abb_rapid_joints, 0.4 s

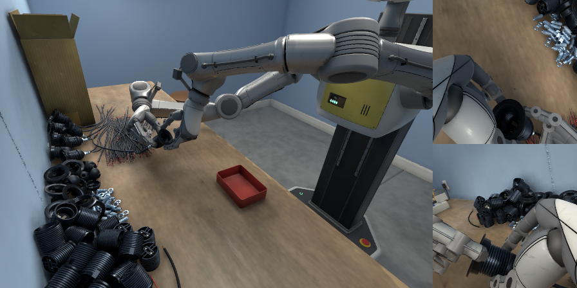R joints 55 18 44 41 -130 102 151, 747 -228 81, -32 76 -56, 86 48 16, 17, tips 15 26 133, 17 71 135, 7 48 68, -11 46 60. L joints 107 10 -100 53 -86 60 -11, 727 -206 104, 47 -63 -62, -15 -75 65, 32, tips 13 -16 134, 16 -82 135, 7 -48 67, -11 -47 60. Torso joints 547. Camera 934 392 455, -47 -72 -51, -85 53 4
T_ROB_R: MoveAbsJ [55.1,17.8,44.5,40.5,-129.7,101.8,150.6], vmax, fine, tool0;
T_ROB_R: g_MoveTo 17.0;
T_ROB_R: Set_thumb [14.7,26.4,133.5];
T_ROB_R: Set_index [17.5,70.8,135.2];
T_ROB_R: Set_middle [7.4,48.4,67.6];
T_ROB_R: Set_ring [-10.9,46.2,60.2];
T_ROB_L: MoveAbsJ [106.8,9.9,-99.9,52.9,-85.8,60.2,-10.8], vmax, fine, tool0;
T_ROB_L: g_MoveTo 32.4;
T_ROB_L: Set_thumb [13.0,-16.5,134.0];
T_ROB_L: Set_index [16.5,-81.7,135.4];
T_ROB_L: Set_middle [6.8,-48.5,67.4];
T_ROB_L: Set_ring [-10.7,-46.7,60.3];
Set_torso [547.0];

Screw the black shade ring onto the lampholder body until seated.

T_ROB_R: MoveAbsJ [55.1,17.7,44.5,40.4,-129.8,101.6,150.5], vmax, fine, tool0;
T_ROB_R: g_MoveTo 2.3;
T_ROB_R: Set_thumb [17.7,65.5,118.5];
T_ROB_R: Set_index [23.7,30.9,115.1];
T_ROB_R: Set_ring [-10.9,45.5,60.3];
T_ROB_L: MoveAbsJ [117.9,7.0,-116.7,70.3,-117.1,47.5,-5.1], vmax, fine, tool0;
T_ROB_L: g_MoveTo 17.4;
T_ROB_L: Set_thumb [13.0,-21.4,132.9];
T_ROB_L: Set_index [17.4,-74.6,134.3];
T_ROB_L: Set_middle [6.8,-48.5,67.3];
T_ROB_L: Set_ring [-10.7,-46.8,60.3];
